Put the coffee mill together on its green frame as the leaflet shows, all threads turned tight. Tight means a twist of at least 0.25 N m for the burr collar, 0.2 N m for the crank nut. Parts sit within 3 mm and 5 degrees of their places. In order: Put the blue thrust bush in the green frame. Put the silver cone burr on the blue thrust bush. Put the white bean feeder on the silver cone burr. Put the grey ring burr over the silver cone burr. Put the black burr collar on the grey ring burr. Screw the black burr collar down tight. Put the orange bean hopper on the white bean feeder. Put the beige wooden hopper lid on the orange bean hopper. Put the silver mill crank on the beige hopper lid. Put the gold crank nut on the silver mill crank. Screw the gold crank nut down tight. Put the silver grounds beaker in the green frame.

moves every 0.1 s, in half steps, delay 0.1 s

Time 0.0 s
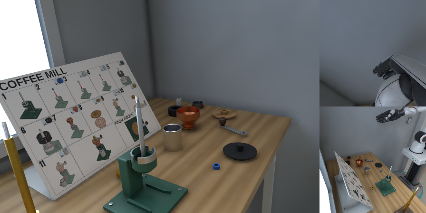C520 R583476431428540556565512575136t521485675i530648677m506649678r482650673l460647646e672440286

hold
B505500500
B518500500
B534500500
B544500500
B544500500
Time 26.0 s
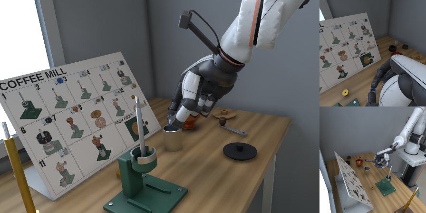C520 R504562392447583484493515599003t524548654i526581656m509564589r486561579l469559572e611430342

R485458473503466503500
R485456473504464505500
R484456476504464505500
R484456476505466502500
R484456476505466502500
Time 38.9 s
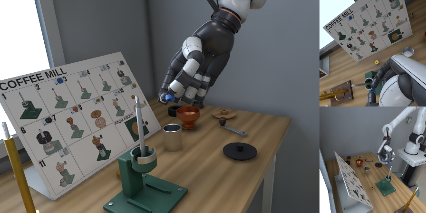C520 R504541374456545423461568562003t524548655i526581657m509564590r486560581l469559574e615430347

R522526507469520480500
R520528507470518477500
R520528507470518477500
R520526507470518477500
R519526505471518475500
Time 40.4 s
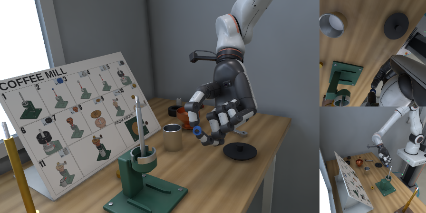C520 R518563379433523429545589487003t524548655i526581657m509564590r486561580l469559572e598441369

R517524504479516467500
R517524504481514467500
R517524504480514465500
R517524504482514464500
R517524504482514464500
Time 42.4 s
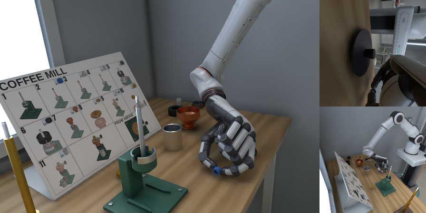C520 R530593383449560438577500437003t524548655i526581657m509564590r486561580l469559572e578469392

Rt501504499i501497499m500499503r500499502l501499502
R502500499m500499504r500499504l501499503
R502502499m500499505r500499504l501499504
R502504499r500499503l501499503
R502506499
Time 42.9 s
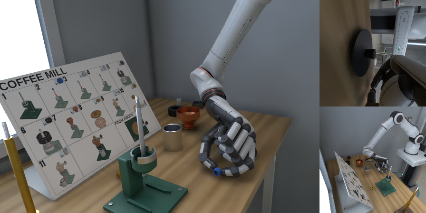C520 R530594383449560438577500436002t524548655i526581658m509562595r486559584l469558576e578469392

R502506499
R500504500
R500504500
R502504499
R502498499
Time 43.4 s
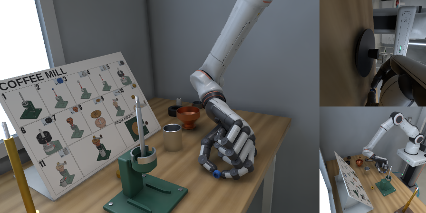C520 R530595383449560438577500436002t524548655i526581658m509562595r486559585l469557577e578471392

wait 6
Rt500501499i500499499
Rt500499500i500501500
hold
Rt500498500i500502500
Rt500495500i499506500m500500502r500499502l500499502
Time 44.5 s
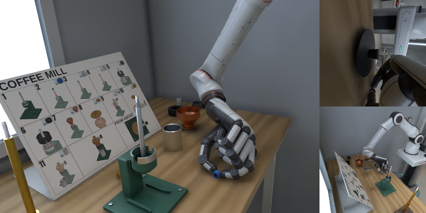C520 R530595383449560438577500436003t524548655i526582658m509562595r486559585l469557577e578470392

Rt500493500i499509500m500499505r500500503
Rt500496500i499507499m500499507r500498504l501498504
Rt500499500i499503499m500500506r500498504l501499504
Rm500500504r500499504
Rm499500503r500500503l500500502
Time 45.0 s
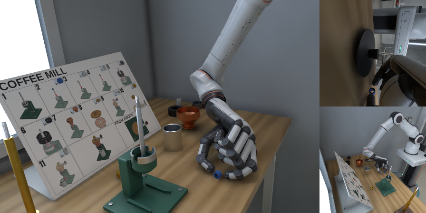C520 R530595383449560438577500436013t524542655i525591657m509561602r486557589l470555581e578470392

Rr500500503l500500502
Rr500500502
hold
hold
R502480499
R504462499500498500500t500497500i500503500
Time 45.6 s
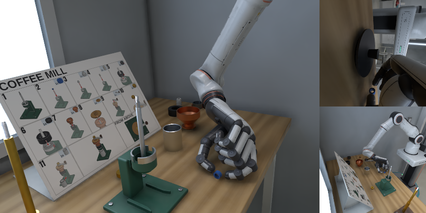C520 R530595383449560438577500436012t524542655i525591657m508561605r486557593l469555584e578470392

R512458498505488502500t500496500i500504500
R518466495508476503500
R520476497508468505500
R521486498508464505500
R521490498508464505500
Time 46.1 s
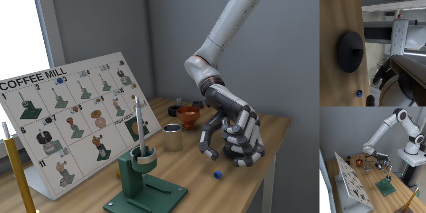C520 R534586383459562433588507452018t524539655i525595657m508561605r486557593l469555584e579463387

R521492498508462505500
R521494498508462503500
R519496499510464503500
R517496500508464503500
R517496500507462502500
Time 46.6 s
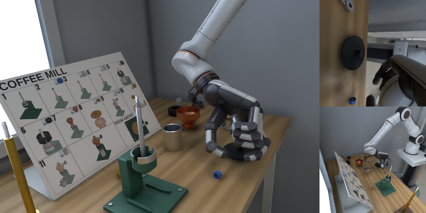C520 R541584382480566428598514486018t524539655i525595657m508561605r486557593l469555584e577460381

R515498501507462502500
R515498499507464502500
R516498498507464502500
R516498498507464502500
R516496498507462502500
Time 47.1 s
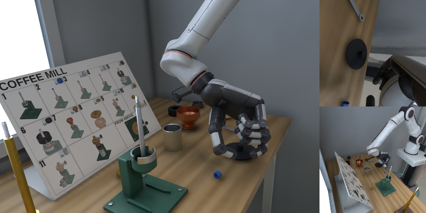C520 R546584382504570429596516521018t524538655i525595657m508561605r486557593l469555584e574458374

R517494500507462502500
R519494499507464502500
R518492502508464503500
R520490501507462502500
R520488501507464502500
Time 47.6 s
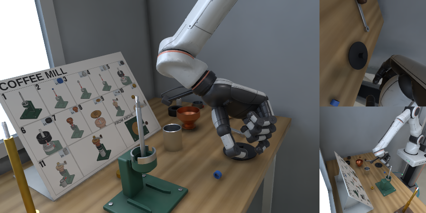C520 R552583383526575439582516554018t524538655i525595657m508561605r486557593l469555584e575453366

R517488500505464502500
R517488500505464502500
R517488500507464502500
R515488501507464502500
R513488499506462500500
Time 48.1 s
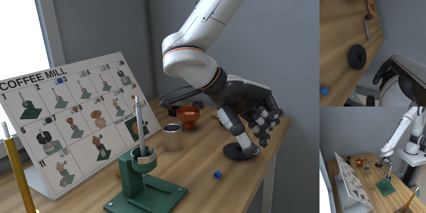C520 R557580384543578455558514580018t524538655i525595657m508561605r486557593l469555584e579446357

R510490498506462500500
R506492498506464500500
R502494499506464498500
R496496500505464496500
R490498497505464496500
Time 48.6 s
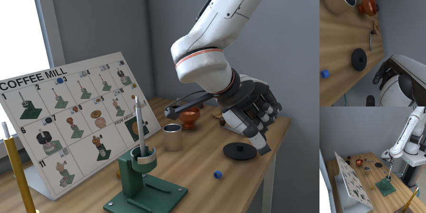C520 R559578385556579477526509596018t524538655i525595657m508561605r486557593l469555584e583442349

R488500496505466496500
R484504498507466495500
R478504498507464495500
R475506497506464493500
R473508496506466493500
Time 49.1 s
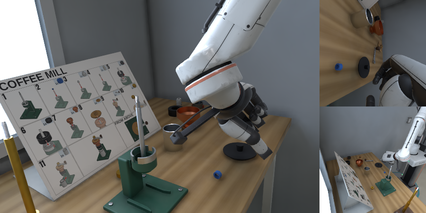C520 R555579386564577500496504600018t524538655i525595657m508561605r486557593l469555584e582441343

R469510497506466493500
R467510498508464493500
R467510498508464493500
R467512498507466491500
R467512498507466491500
